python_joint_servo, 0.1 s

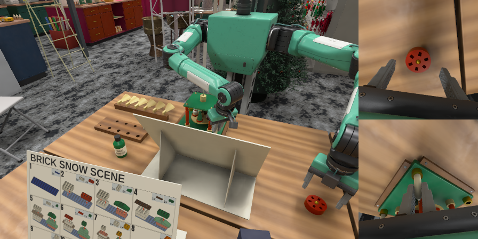R joints 85 -7 -94 61 -89 101 15, 586 106 75, -17 -24 -96, 80 -60 1, 12. L joints 94 48 -110 58 102 -77 -9, 715 503 66, 0 0 -100, 30 95 0, 82. Torso joints 525. Base. Camera 1243 337 606, -69 -44 -57, -52 85 -3
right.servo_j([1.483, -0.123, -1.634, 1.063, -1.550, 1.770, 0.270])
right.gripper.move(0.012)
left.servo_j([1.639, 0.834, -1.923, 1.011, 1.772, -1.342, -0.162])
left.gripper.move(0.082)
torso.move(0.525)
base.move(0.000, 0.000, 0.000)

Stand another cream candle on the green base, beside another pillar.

right.servo_j([1.484, -0.120, -1.637, 1.072, -1.555, 1.766, 0.277])
right.gripper.move(0.024)
left.servo_j([1.641, 0.833, -1.923, 1.010, 1.773, -1.344, -0.163])
